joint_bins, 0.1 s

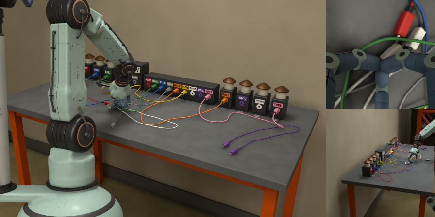R joints 29 -7 130 51 39 -34, 404 -93 5, 42 22 -88, 79 -56 24, 2, tips 0 -8 132, 7 4 127, -8 7 132. Torso joints 17. Base. Camera -1050 -278 582, 93 -1 -37, -1 -100 2

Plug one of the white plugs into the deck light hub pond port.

128 127 127 126 130 130 0 128 128 128 128 128 128 128 128 128 128 128 128 128
